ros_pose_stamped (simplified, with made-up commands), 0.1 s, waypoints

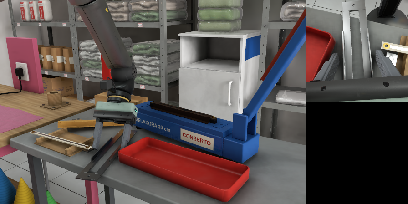R 419 -237 820, -62 -6 -78, -10 100 0, 70. Base. Camera -240 -616 1169, 89 34 -29, 35 -94 -3
pose: {position: {x: 0.4190, y: -0.2366, z: 0.8199}, orientation: {x: 0.045, y: -0.942, z: 0.016, w: 0.331}}
gripper: {position: 0.0696}
base: {forward: 0.0000, left: 0.0000, turn_left: 0.000}

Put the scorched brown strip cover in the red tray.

pose: {position: {x: 0.4193, y: -0.2367, z: 0.8572}, orientation: {x: 0.045, y: -0.943, z: 0.017, w: 0.330}}
